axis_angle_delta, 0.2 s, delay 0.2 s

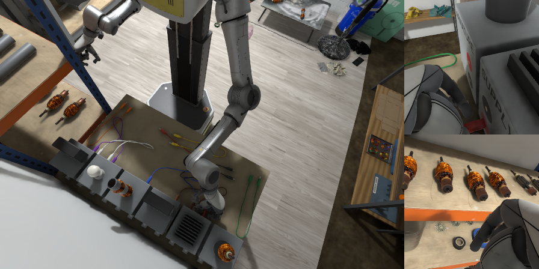R 327 -329 847, 12 17 -98, 82 -57 0, 13, tips 16 30 122, 18 72 124, 7 47 80, -11 44 71. L 676 541 832, 48 -19 -86, 3 -97 23, 12, tips 16 -30 123, 18 -71 123, 7 -47 73, -11 -45 64. Base. Camera 739 485 1720, -38 -13 -92, -49 87 8

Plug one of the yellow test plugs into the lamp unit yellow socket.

right position: 0.0 0.0 0.0; rotation: 0.39 -0.92 -0.02 0.1; gripper: 1.4; thumb: 0.0 -0.1 0.0; index: 0.0 0.0 0.0; middle: 0.0 0.0 -0.1; ring: 0.0 0.0 -0.1
left position: -3.1 -0.2 4.1; rotation: 0.15 0.00 -0.99 1.5; gripper: 1.3; thumb: 0.0 0.0 0.0; index: 0.0 -0.1 0.0; middle: 0.0 0.0 0.6; ring: 0.0 0.2 0.6
base: 0.0 0.0 0.0
